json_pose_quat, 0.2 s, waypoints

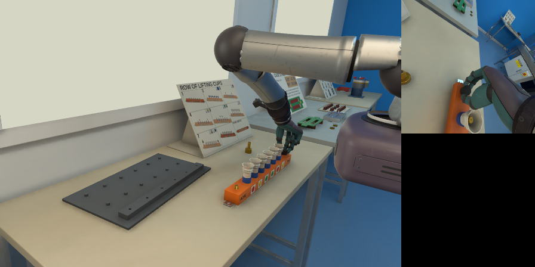R 381 -381 54, 1 1 -100, -35 -94 -1, 20, tips 15 31 124, 24 66 125, 6 66 125, -10 40 60, -21 39 55. Base. Camera 96 671 418, 51 -81 -29, -84 -55 6
{"arm": {"position": [0.381, -0.381, 0.054], "rotation": [0.005, -0.984, 0.177, -0.002], "gripper": 0.020, "thumb": [0.015, 0.031, 0.124], "index": [0.024, 0.066, 0.125], "middle": [0.006, 0.066, 0.125], "ring": [-0.010, 0.040, 0.060], "little": [-0.021, 0.039, 0.055]}, "base": [0.000, 0.000, 0.000]}

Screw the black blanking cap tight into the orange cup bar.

{"arm": {"position": [0.381, -0.381, 0.055], "rotation": [0.001, -0.913, 0.408, 0.001], "gripper": 0.005, "thumb": [0.017, 0.050, 0.118], "index": [0.023, 0.058, 0.123], "middle": [0.006, 0.057, 0.122], "ring": [-0.010, 0.041, 0.057], "little": [-0.021, 0.040, 0.053]}}
